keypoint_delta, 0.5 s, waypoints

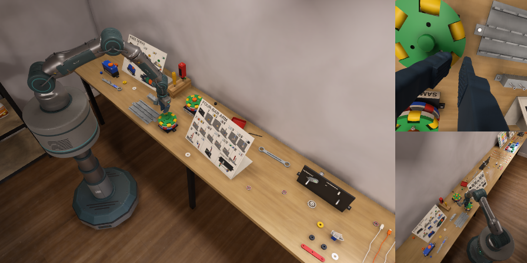R -246 1302 1292, -8 99 10, -66 -13 74, 16. Base. Camera 2235, -1 77 64, 100 1 0

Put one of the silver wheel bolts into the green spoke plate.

R433510646523498496501505461 B500500500
